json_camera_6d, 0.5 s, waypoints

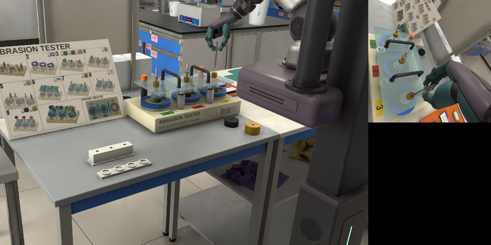R 126 -287 1563, -8 92 38, -99 -12 9, 10, tips 15 35 124, 24 60 125, 6 59 125, -10 43 56, -22 42 51. Base. Camera 584, 6 -92 -39
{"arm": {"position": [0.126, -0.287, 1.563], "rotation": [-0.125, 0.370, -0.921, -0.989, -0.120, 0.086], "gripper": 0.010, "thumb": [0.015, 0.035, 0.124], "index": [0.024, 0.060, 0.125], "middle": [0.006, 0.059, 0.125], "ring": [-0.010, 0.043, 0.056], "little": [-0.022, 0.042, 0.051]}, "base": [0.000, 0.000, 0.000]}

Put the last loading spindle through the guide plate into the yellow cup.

{"arm": {"position": [0.126, -0.265, 1.571], "rotation": [-0.125, 0.370, -0.921, -0.989, -0.125, 0.084], "gripper": 0.000, "thumb": [0.016, 0.048, 0.120], "index": [0.022, 0.052, 0.122], "middle": [0.005, 0.053, 0.122], "ring": [-0.011, 0.044, 0.055], "little": [-0.022, 0.042, 0.051]}, "base": [0.000, 0.000, 0.000]}
